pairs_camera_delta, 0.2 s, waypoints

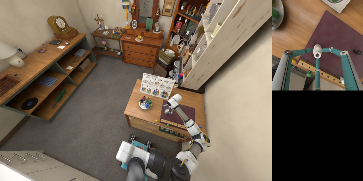R 390 241 1116, 0 55 83, 96 24 -16, 40, tips 0 -27 199, 22 13 200, -23 13 200. Base. Camera 1957, 0 -55 -84

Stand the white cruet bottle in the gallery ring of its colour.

position x=-1 y=+0 z=+0 rotation rx=+0.2 ry=-0.3 rz=+0.1 grip=-10 thumb thumb_x=+0 thumb_y=+5 thumb_z=+0 index index_x=-6 index_y=-3 index_z=+0 middle middle_x=+5 middle_y=-3 middle_z=+0 | base forward=+0 left=+0 turn_left=+0.0
